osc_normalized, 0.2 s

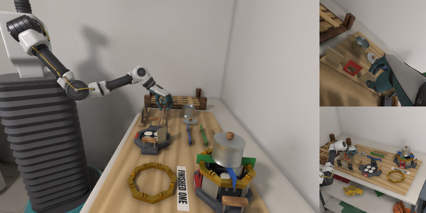R 580 -434 85, 8 -5 -100, 84 -53 10, 22, tips 15 28 125, 23 66 125, 7 65 125, -10 40 66, -21 39 59. Base. Camera 188 -1142 391, 43 83 -35, 89 -45 1

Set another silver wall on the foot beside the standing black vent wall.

[0.003, 0.004, 0.000, 0.000, 0.000, 0.000, 0.76, -0.001, 0.047, -0.001, 0.000, -0.025, 0.000, 0.000, -0.025, 0.000, 0.000, 0.000, 0.000, 0.000, 0.000, 0.000, 0.000, 0.000, 0.000]
